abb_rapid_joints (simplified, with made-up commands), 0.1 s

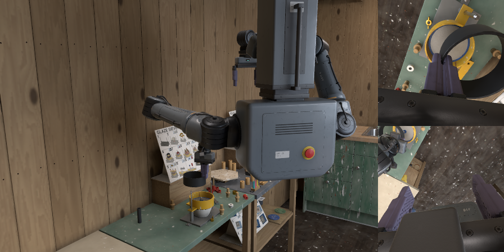R joints 157 0 -140 69 80 105 -63, 392 5 693, 0 0 -100, 0 -100 0, 94. L joints 106 41 -115 115 -72 5 132, 433 202 232, 0 0 -100, 51 86 0, 4. Torso joints 755. Base. Camera -1065 506 774, 97 -15 -18, -16 -99 -2
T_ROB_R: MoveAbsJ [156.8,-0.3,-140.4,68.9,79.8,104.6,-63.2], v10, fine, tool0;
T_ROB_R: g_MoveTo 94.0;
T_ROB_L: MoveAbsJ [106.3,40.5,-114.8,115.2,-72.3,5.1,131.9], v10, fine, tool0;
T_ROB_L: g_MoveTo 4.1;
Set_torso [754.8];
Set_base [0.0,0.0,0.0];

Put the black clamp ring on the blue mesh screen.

T_ROB_R: MoveAbsJ [156.8,-0.4,-140.7,69.0,80.4,104.3,-62.8], v20, fine, tool0;
T_ROB_L: MoveAbsJ [102.0,35.5,-115.1,112.1,-69.6,2.2,133.9], v300, fine, tool0;
T_ROB_L: g_MoveTo 0.0;
Set_torso [755.8];
Set_base [0.0,-0.1,0.0];
